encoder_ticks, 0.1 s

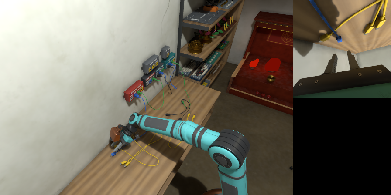R joints -1 13 105 61 61 -105, 799 189 72, 21 77 -60, -96 27 0, 32. Camera 213 449 1037, 52 -51 -68, -73 -68 -6
2031,2200,3237,2743,2738,855,32

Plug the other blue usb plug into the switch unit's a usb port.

2033,2209,3239,2753,2740,838,32
